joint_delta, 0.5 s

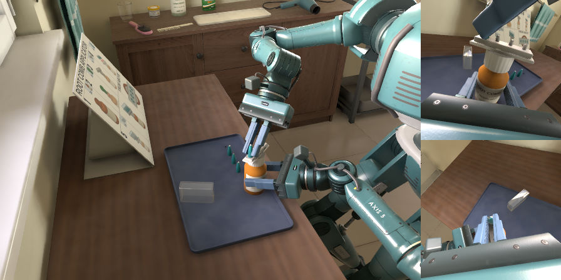R joints 73 29 -75 119 -127 70 41, 451 33 144, 46 50 -74, 74 -67 0, 11. L joints 31 38 -74 124 -28 -51 -108, 438 14 51, 84 -48 -25, -50 -87 0, 52. Torso joints 317. Base. Camera 608 638 637, -9 -80 -59, -99 14 -4

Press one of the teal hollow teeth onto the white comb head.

R506497504500505505500489 L499500498496502499500495
